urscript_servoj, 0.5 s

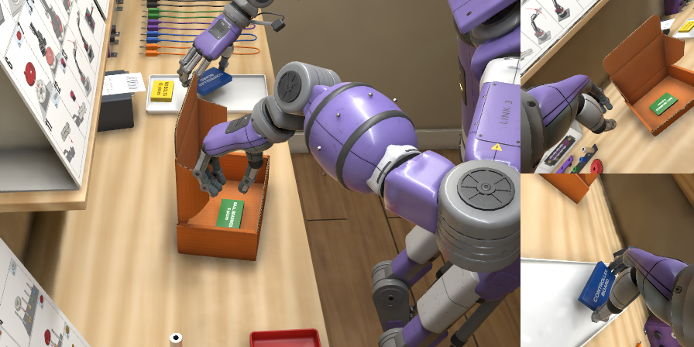R joints 49 66 -51 92 78 -31 -42, 506 -336 53, 27 -17 -95, 63 78 4, 89, tips 15 -5 124, 21 99 125, 4 100 125, -13 93 122. L joints 68 73 -56 134 50 -65 48, 422 217 202, 2 -1 -100, -97 25 -2, 21, tips 15 -29 125, 21 -64 126, 4 -65 125, -13 -65 121. Torso joints 481. Base. Camera 384 1090 909, 0 -79 -62, -100 -2 4
servoj([0.8625, 1.1538, -0.8908, 1.6107, 1.3679, -0.5434, -0.7381]) # right
rq_move(19) # right
set_thumb([0.015, -0.005, 0.124]) # right
set_index([0.021, 0.099, 0.125]) # right
set_middle([0.004, 0.100, 0.125]) # right
set_ring([-0.013, 0.093, 0.122]) # right
servoj([1.1792, 1.2800, -0.9789, 2.3408, 0.8778, -1.1432, 0.8348]) # left
rq_move(199) # left
set_thumb([0.015, -0.029, 0.125]) # left
set_index([0.021, -0.064, 0.126]) # left
set_middle([0.004, -0.065, 0.125]) # left
set_ring([-0.013, -0.065, 0.121]) # left
set_torso([0.481])
set_base([0.000, 0.000, 0.0000])

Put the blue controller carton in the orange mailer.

servoj([0.8938, 1.2328, -0.9267, 1.8327, 1.3182, -0.5834, -0.6533]) # right
rq_move(61) # right
set_thumb([0.016, 0.007, 0.125]) # right
set_index([0.020, 0.090, 0.126]) # right
set_middle([0.004, 0.097, 0.125]) # right
rq_move(198) # left
set_middle([0.004, -0.065, 0.126]) # left
set_ring([-0.013, -0.066, 0.121]) # left
set_base([0.000, 0.000, -0.0002])
